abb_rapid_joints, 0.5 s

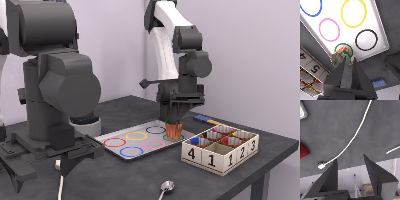R joints 2 26 72 83 91 0, 398 -293 121, -3 -1 -100, -3 100 -1, 75. L joints 20 -29 143 61 87 69, 178 205 48, 7 -7 -100, -74 66 -10, 22. Camera 878 -463 386, -74 61 -27, 64 77 0
T_ROB_R: MoveAbsJ [1.5,26.5,72.1,83.1,90.8,-0.1], vmax, fine, tool0;
T_ROB_R: g_MoveTo 75.0;
T_ROB_L: MoveAbsJ [20.2,-29.5,143.2,61.3,87.4,68.7], vmax, fine, tool0;
T_ROB_L: g_MoveTo 21.7;

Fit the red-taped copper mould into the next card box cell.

T_ROB_L: MoveAbsJ [20.0,-38.7,140.7,65.7,86.7,67.3], vmax, fine, tool0;
